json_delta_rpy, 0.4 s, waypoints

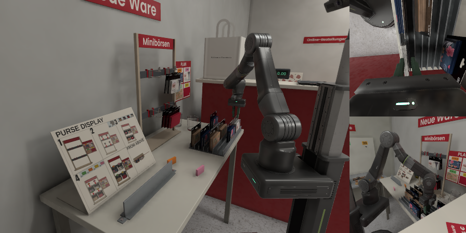R 84 -529 128, 0 1 -100, 87 -49 0, 18. Base. Camera 534 813 524, -2 -96 -29, -100 2 1

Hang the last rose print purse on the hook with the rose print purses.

{"arm": {"position": {"x": -0.1, "y": -0.1, "z": -19.4}, "rotation": {"roll": -0.2, "pitch": 0.0, "yaw": 0.0}}}
